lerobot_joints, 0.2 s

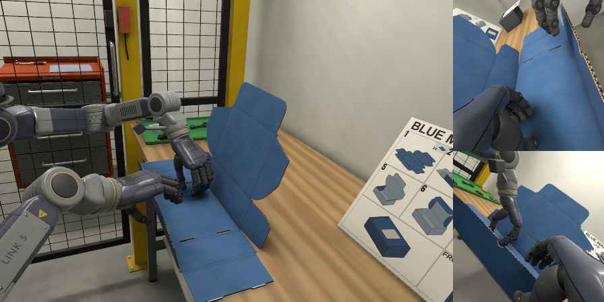R joints 57 81 -79 126 47 -50 44, 471 -67 921, 41 28 -87, 72 49 49, 51, tips 15 14 124, 21 80 125, 4 82 125, -12 82 122, -28 83 109. L joints 35 81 -68 81 86 -73 -15, 561 93 866, 1 0 -100, -56 83 -1, 29, tips 14 -25 123, 21 -69 124, 4 -69 125, -13 -72 122, -27 -74 109. Torso joints 402. Base. Camera 453 -671 1321, 24 88 -40, 97 -24 6
{"right_j1.pos": 57.2, "right_j2.pos": 80.6, "right_j3.pos": -78.9, "right_j4.pos": 126.2, "right_j5.pos": 47.3, "right_j6.pos": -50.2, "right_j7.pos": 44.2, "right_grip.pos": 54, "right_thumb_x.pos": 15.0, "right_thumb_y.pos": 14.5, "right_thumb_z.pos": 124.5, "right_index_x.pos": 21.3, "right_index_y.pos": 80.1, "right_index_z.pos": 125.2, "right_middle_x.pos": 4.0, "right_middle_y.pos": 81.8, "right_middle_z.pos": 125.2, "right_ring_x.pos": -12.4, "right_ring_y.pos": 81.6, "right_ring_z.pos": 121.6, "right_little_x.pos": -27.7, "right_little_y.pos": 83.4, "right_little_z.pos": 109.3, "left_j1.pos": 35.4, "left_j2.pos": 80.8, "left_j3.pos": -68.1, "left_j4.pos": 80.8, "left_j5.pos": 85.6, "left_j6.pos": -73.4, "left_j7.pos": -14.6, "left_grip.pos": 30, "left_thumb_x.pos": 14.3, "left_thumb_y.pos": -25.5, "left_thumb_z.pos": 122.8, "left_index_x.pos": 20.8, "left_index_y.pos": -69.4, "left_index_z.pos": 124.2, "left_middle_x.pos": 4.0, "left_middle_y.pos": -69.0, "left_middle_z.pos": 124.6, "left_ring_x.pos": -12.9, "left_ring_y.pos": -71.9, "left_ring_z.pos": 121.8, "left_little_x.pos": -27.2, "left_little_y.pos": -73.8, "left_little_z.pos": 109.0, "t1.pos": 401.7, "forward.pos": 0.0, "left.pos": 0.0, "turn_left.pos": 0.0}

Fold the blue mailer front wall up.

{"right_j1.pos": 53.5, "right_j2.pos": 81.8, "right_j3.pos": -78.4, "right_j4.pos": 120.1, "right_j5.pos": 48.8, "right_j6.pos": -48.0, "right_j7.pos": 42.4, "right_grip.pos": 55, "right_thumb_x.pos": 14.9, "right_thumb_y.pos": 12.6, "right_thumb_z.pos": 124.5, "right_index_x.pos": 21.3, "right_index_y.pos": 81.2, "right_index_z.pos": 125.2, "right_middle_x.pos": 4.0, "right_middle_y.pos": 80.8, "right_middle_z.pos": 125.2, "right_ring_x.pos": -12.4, "right_ring_y.pos": 81.3, "right_ring_z.pos": 121.5, "right_little_x.pos": -27.7, "right_little_y.pos": 83.3, "right_little_z.pos": 109.3, "left_j1.pos": 35.5, "left_j2.pos": 79.6, "left_j3.pos": -69.1, "left_j4.pos": 80.8, "left_j5.pos": 85.0, "left_j6.pos": -72.9, "left_j7.pos": -15.0, "left_grip.pos": 15, "left_thumb_x.pos": 16.1, "left_thumb_y.pos": -31.2, "left_thumb_z.pos": 122.2, "left_index_x.pos": 21.0, "left_index_y.pos": -67.1, "left_index_z.pos": 124.1, "left_middle_x.pos": 4.1, "left_middle_y.pos": -69.7, "left_middle_z.pos": 125.1, "left_ring_x.pos": -12.8, "left_ring_y.pos": -71.3, "left_ring_z.pos": 121.8, "left_little_x.pos": -27.2, "left_little_y.pos": -73.3, "left_little_z.pos": 109.0, "t1.pos": 400.8, "forward.pos": 0.0, "left.pos": 0.0, "turn_left.pos": 0.0}
